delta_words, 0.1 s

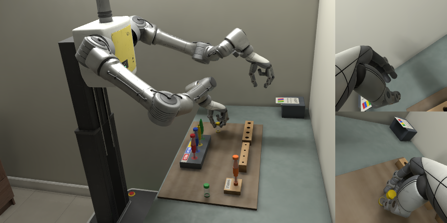R 175 744 1405, 0 100 0, 98 0 22, 12, tips 16 36 134, 26 63 136, 7 64 134, -11 44 67. L 370 535 1367, 0 100 0, -96 0 28, 28, tips 15 -29 134, 26 -72 136, 7 -73 135, -11 -44 71. Camera 793, -4 42 91, 100 10 0

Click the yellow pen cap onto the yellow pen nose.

R up 5 close 12t501520493i498488496m500493497r500500497 L right 0 tipaway 0 open 1t500500500i500500500m500501499r500500500
